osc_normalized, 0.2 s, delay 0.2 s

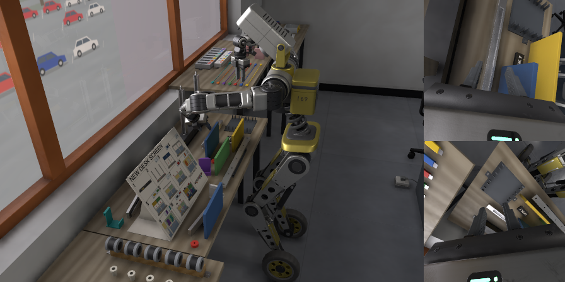R 319 -300 280, 0 0 -100, -81 59 0, 34. L 444 -15 90, -22 -58 -79, -97 1 25, 48. Base. Camera -209 1697 1055, 29 -82 -50, -95 -31 -4

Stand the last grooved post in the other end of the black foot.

[0.000, 0.000, 0.000, 0.000, 0.000, 0.000, 0.38, -0.002, -0.009, -0.024, 0.006, -0.004, 0.000, 0.13, 0.000, 0.000, 0.000]
